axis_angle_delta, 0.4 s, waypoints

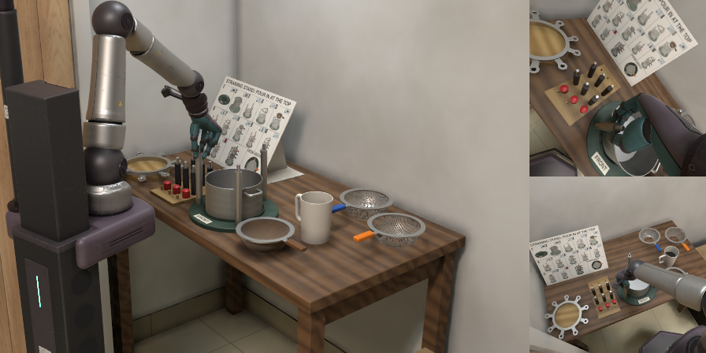R 501 75 175, -26 -1 -96, 96 8 -26, 14, tips 14 32 124, 24 61 125, 6 61 125, -10 43 56, -22 41 51. Base. Camera -1103 -1334 937, 75 55 -36, 59 -81 1

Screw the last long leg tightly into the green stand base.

position: 0.0 -0.1 -0.1; rotation: -0.01 0.00 -1.00 55.6; gripper: 0.0; thumb: 0.2 1.2 -0.3; index: -0.2 -0.5 -0.2; middle: 0.0 -0.5 -0.2; ring: 0.0 0.0 0.0; little: 0.0 0.0 0.0
base: 0.0 0.0 0.0
